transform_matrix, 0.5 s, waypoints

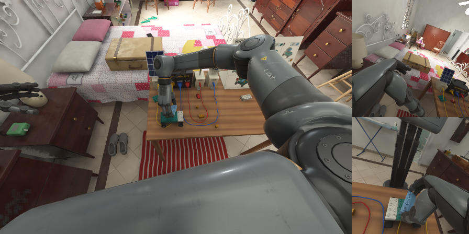R 463 -77 113, -13 -26 -96, -87 50 -1, 57, tips 16 11 123, 27 84 125, 6 84 124, -14 43 56. L 467 390 324, 24 -77 -59, -95 -31 1, 96, tips 17 13 122, 29 -106 123, 6 -107 125, -18 -107 121. Camera 116 -15 639, 49 -11 -86, -22 -97 0
right matrix: -0.481 -0.866 -0.135 0.463 -0.828 0.500 -0.256 -0.077 0.289 -0.012 -0.957 0.113; gripper: 0.057; thumb: 0.016 0.011 0.123; index: 0.027 0.084 0.125; middle: 0.006 0.084 0.124; ring: -0.014 0.043 0.056
left matrix: 0.188 -0.951 0.244 0.467 -0.557 -0.308 -0.772 0.390 0.809 0.010 -0.588 0.324; gripper: 0.096; thumb: 0.017 0.013 0.122; index: 0.029 -0.106 0.123; middle: 0.006 -0.107 0.125; ring: -0.018 -0.107 0.121

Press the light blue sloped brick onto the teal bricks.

right matrix: -0.202 -0.979 -0.031 0.466 -0.939 0.202 -0.279 -0.057 0.280 -0.027 -0.960 0.095; gripper: 0.042; thumb: 0.023 0.056 0.110; index: 0.025 0.059 0.121; middle: 0.006 0.062 0.119; ring: -0.013 0.042 0.056
left matrix: 0.187 -0.952 0.243 0.467 -0.556 -0.307 -0.772 0.389 0.809 0.010 -0.587 0.324
